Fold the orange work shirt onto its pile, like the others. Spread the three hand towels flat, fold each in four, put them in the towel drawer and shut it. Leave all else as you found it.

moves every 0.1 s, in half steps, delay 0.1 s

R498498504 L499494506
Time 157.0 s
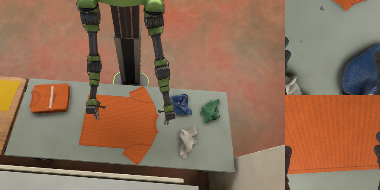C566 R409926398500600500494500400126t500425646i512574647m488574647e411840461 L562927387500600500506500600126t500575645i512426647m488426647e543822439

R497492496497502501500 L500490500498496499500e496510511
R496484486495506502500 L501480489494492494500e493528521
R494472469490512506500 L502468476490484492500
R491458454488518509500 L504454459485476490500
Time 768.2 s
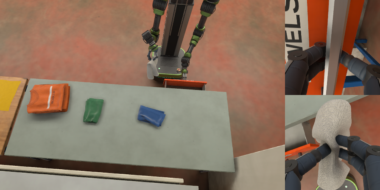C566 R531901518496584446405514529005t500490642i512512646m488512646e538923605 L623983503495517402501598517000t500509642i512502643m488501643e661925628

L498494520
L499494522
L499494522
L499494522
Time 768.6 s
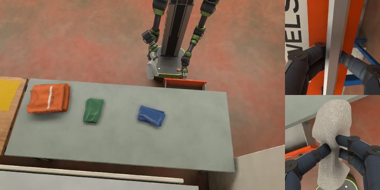C566 R531901518496584446405514529005t500490642i512512646m488512646e538923605 L623983505495517402501598517000t500509642i512502643m488501643e662925630

L498494520
L498494520
L500494521
L499494522
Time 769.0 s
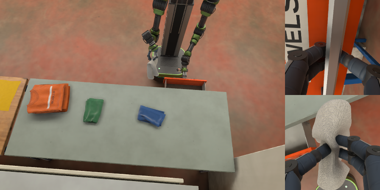C566 R531901518496584446405514529005t500490642i512512646m488512646e538923605 L623983508495517402501598517000t500509642i512502643m488501643e663925631

L499492522
L497494521
L497494521
L497494521
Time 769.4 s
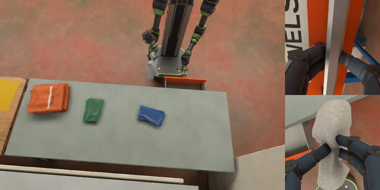C566 R531901518496584446405514529005t500490642i512512646m488512646e538923605 L623983510495517402501598517000t500509642i512502643m488501643e664925633

L499494522
L498492520
L498492520
L498494520
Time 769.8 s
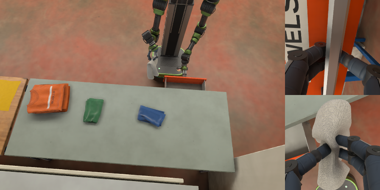C566 R531901518496584446405514529005t500490642i512512646m488512646e538923605 L623983513495518402501598518000t500509642i512502643m488501643e666924635

L497494521
L497494521
L497494521
L497492521
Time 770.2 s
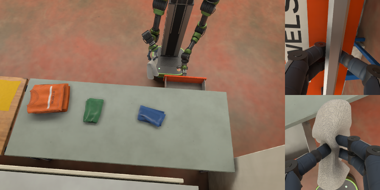C566 R531901518496584446405514529005t500490642i512512646m488512646e538923605 L624983515495518402501598517000t500509642i512502643m488501643e667924636

L497492521
L497494521
L498494520
L497494521
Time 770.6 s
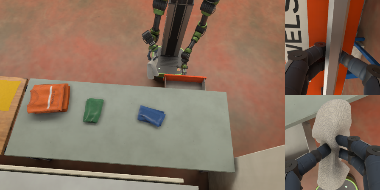C566 R531901518496584446405514529005t500490642i512512646m488512646e538923605 L624983518495518402501598517000t500509642i512502643m488501643e668923638

L497494521
L497494521
L497494521
L497492521
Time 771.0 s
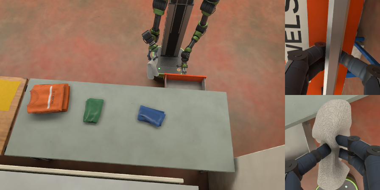C566 R531901518496584446405514529005t500490642i512512646m488512646e538923605 L624983520495517402501598517000t500509642i512502643m488501643e670923639

L497492521
L498492520
L498494520
L498494520
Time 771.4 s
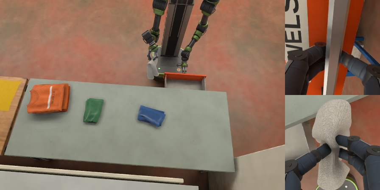C566 R531901518496584446405514529005t500490642i512512646m488512646e538923605 L624983523495517402501598517000t500509642i512502643m488501643e671922641

L497494521
L497494521
L497494521
L497494521
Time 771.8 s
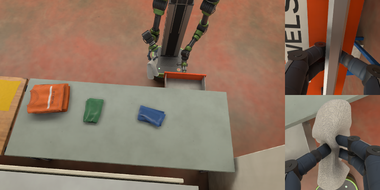C566 R531901518496584446405514529005t500490642i512512646m488512646e538923605 L624983525495517402501598517000t500509642i512502643m488501643e673922642

L497492521
L497492521
L498494520
L497494519
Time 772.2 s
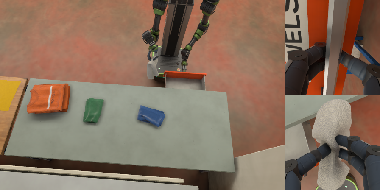C566 R531901518496584446405514529005t500490642i512512646m488512646e538923605 L624983528495518402501598517000t500509642i512502643m488501643e675921643

L497494521
L497494521
L497494521
L497494519
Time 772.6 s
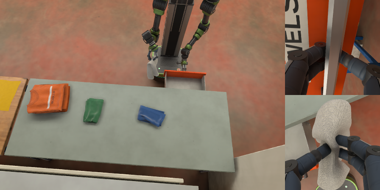C566 R531901518496584446405514529005t500490642i512512646m488512646e538923605 L625983530495517402501598517000t500509642i512502643m488501643e676921644

L496492520
L497492521
L497494521
L497494521
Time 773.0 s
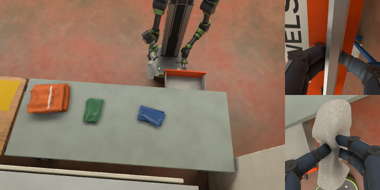C566 R531901518496584446405514529005t500490642i512512646m488512646e538923605 L625983533495518402501598517000t500509642i512502643m488501643e678920645

L496494520m500512494
L496494520
L497494519
L498494520i500511494
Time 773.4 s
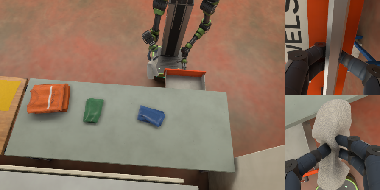C566 R531901518496584446405514529005t500490642i512512646m488512646e538923605 L625983535495517402501598517000t500509642i512502643m488501643e680919645

L497494521
L497494521
L497494521
L496494520
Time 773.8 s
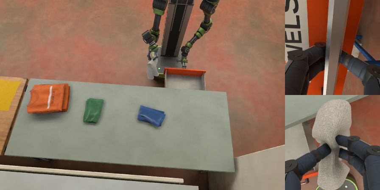C566 R531901518496584446405514529005t500490642i512512646m488512646e538923605 L625983538495517402501598517000t500509642i512502643m488501643e682919645

L496494520
L497494519
L496494520
L496494520
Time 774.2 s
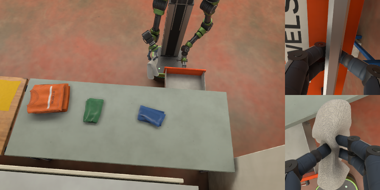C566 R531901518496584446405514529005t500490642i512512646m488512646e538923605 L625983540495517402501598517000t500509642i512502643m488501643e684918645

L497494521
L496494520
L496494520
L496494520
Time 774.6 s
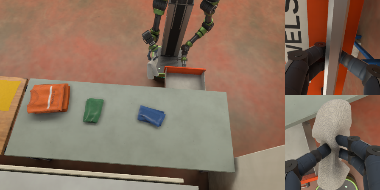C566 R531901518496584446405514529005t500490642i512512646m488512646e538923605 L625983543495517402501598517000t500509642i512502643m488501643e687918645

L496494520
L496494520
L496494520
L496494520
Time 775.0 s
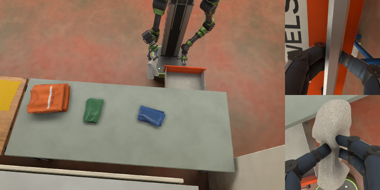C566 R531901518496584446405514529005t500490642i512512646m488512646e538923605 L625983546495517402501598517000t500509642i512502643m488502643e689917644

L496494520
L496494520
L496494520
L497494519
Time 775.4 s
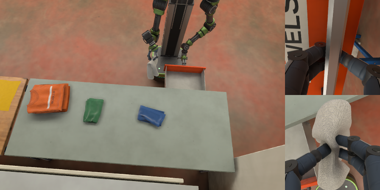C566 R531901518496584446405514529005t500490642i512512646m488512646e538923605 L626983548495517402501598517000t500509642i512502643m488502643e691916643

L497494519
L497494519
L496494520
L495494518
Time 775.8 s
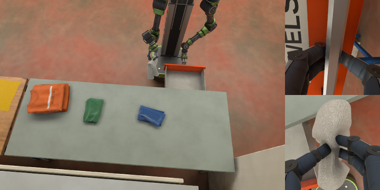C566 R531901518496584446405514529005t500490642i512512646m488512646e538923605 L626983550495517402501598517000t500509642i512502643m488502643e694916642

L495494513
hold
hold
L499498502
hold
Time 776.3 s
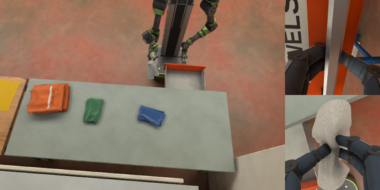C566 R531901518496584446405514529005t500490642i512512646m488512646e538923605 L626983551495517402501598517000t500508642i512502643m488502643e694916641

hold
Lt500482491
L499500502
hold
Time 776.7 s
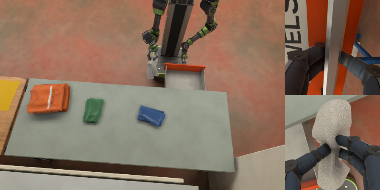C566 R531901518496584446406514529005t500490642i512512646m488512646e538923605 L626983551495517402501599517000t500507642i512502643m488501643e694916642

Li500512494m500512493
L501498503m500513493
Lt500484491m500512493
L499498502i500512493
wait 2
Lt500485491i500511494
Lt500491495i500506497m500506497
Lt500500499i500499500m500499500
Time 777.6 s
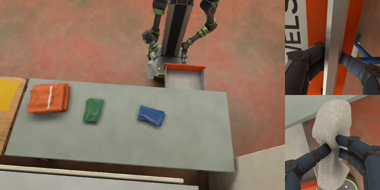C566 R531901518496584446405514529005t500490642i512512646m488512646e538923605 L626983551495517402501599517000t500508642i512501643m488500643e694916642

Lt500503500i500497501m500497501
L501500503t500504499i500495500m500495500
Lt500505500i500495500m500495500
Lt500508501i500489501m500489501
Lt500511503i500483503m500484503
Li500484503m500485503
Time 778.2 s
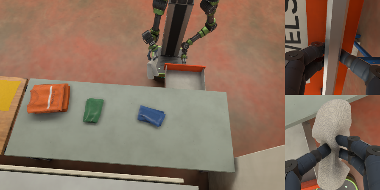C566 R531901518496584446406514529005t500490642i512512646m488512646e538923605 L626983551495517402501599517005t500515642i512493644m488493644e694916642

Lt500505502m500489502
Li500494501m500494501
Lt500507501i500491500m500490500
Lt500511501i500488500m500488500
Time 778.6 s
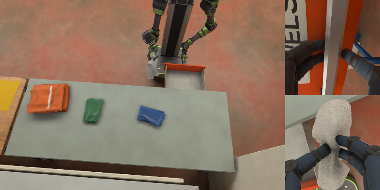C566 R531901518496584446406514529005t500490642i512512646m488512646e538923605 L626983551495517402501599517025t500522645i512480646m488480646e694916642

Lt500509501i500490500
hold
Lt500502500
hold
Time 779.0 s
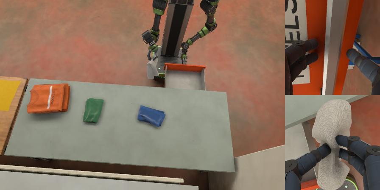C566 R531901518496584446406514529005t500490642i512512646m488512646e538923605 L626983551495517402501599517045t500532646i512470646m488469646e694916642

hold
hold
L499490522
L497478544
L499454556501500503500
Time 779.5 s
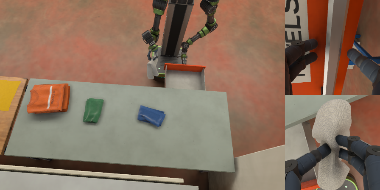C566 R531901518496584446406514529005t500490642i512512646m488512646e538923605 L626982554495517402501598517046t500532645i512469646m488469646e697915639

L501434553503500506500
L501412535506498510500
L501400514507498513500
L503392499508496514500
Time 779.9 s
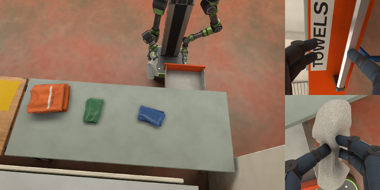C566 R531901518496584446405514529005t500490642i512512646m488512646e538923605 L626968561494520402496598521046t500532645i512469646m488469646e707910634

L502394492507496515500t500501500i500499500m500499500
L500408479509492521500
L503428465510490528500t500502500i500498500m500498500
L504444452511486534500
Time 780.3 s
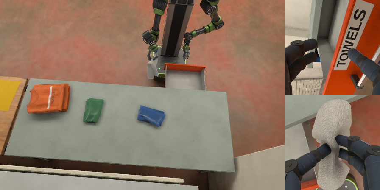C566 R531901518496584446405514529005t500490642i512512646m488512646e538923605 L626952558496526404483595527048t500533645i512468646m488468646e707907646

L506454447511486538500t500502500i500497500m500498500
L506458444513486539500t500502500i500498500
L506460444513486539500t500503500i500497500m500498500
L506462444511484538500t500502500i500498500
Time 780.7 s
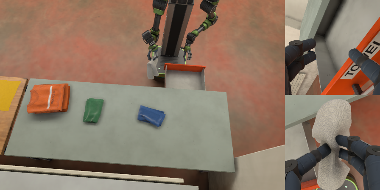C566 R531901518496584446406514529005t500490642i512512646m488512646e538923605 L627944548497534406459585532052t500535645i512466646m488466646e692909661

L505462441511484538500t500502500i500498500m500497500
L507462442513486539500t500502500i500498500
L507462442513486539500t500502500i500498500m500497500
L506462444513486539500t500502500i500498500
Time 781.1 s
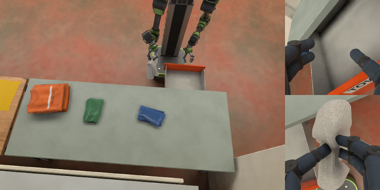C566 R531901518496584446406514529005t500490642i512512646m488512646e538923605 L628938537498541409437570533056t500537645i512464646m488464646e675915661

L507464445513484539500t500503500i500497500m500497500
L512466449512484536500
L515470456512480536500t500503500i500496500m500497500
L521476466511478534500
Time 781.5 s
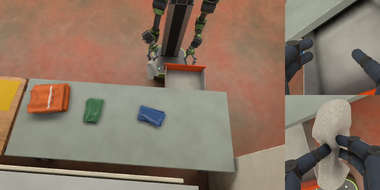C566 R531901518496584446406514529005t500490642i512512646m488512646e538923605 L630932528497547412419551530062t500540645i512461646m488461646e665920653

L524480472511474534500t500503500i500496500m500496500
L527482476511472531500
L529484477511472531500t500504500i500497500m500496500
L529484477511472531500
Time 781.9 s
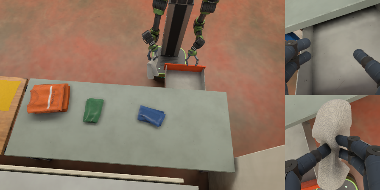C566 R531901518496584446406514529005t500490642i512512646m488512646e538923605 L634929523501553415407531519068t500543645i512458646m488458646e661922648

L529484477511472531500t500504500i500497500m500497500
L529484477511472531500
L529484477511472531500t500504500i500496500m500496500
L529484477511472531500
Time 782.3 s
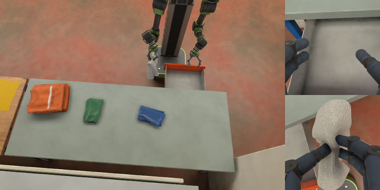C566 R531901518496584446406514529005t500490642i512512646m488512646e538923605 L639926518504560420401512503074t500547645i512455646m488455646e658923642

L529484477511472531500t500503500i500496500m500496500
L530484475511472531500t500502500
L531484476511472531500t500503500i500496500m500497500
L530482475511472531500
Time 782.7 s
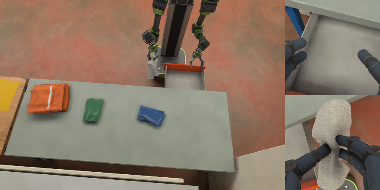C566 R531901518496584446406514529005t500490642i512512646m488512646e538923605 L645924514506566425401493486081t500550645i512451646m488451646e657924636

L529482477511472531500t500504500i500496500m500496500
L529482477511472529500
L530484478511472529500t500504500i500497500m500496500
L531484476511472531500
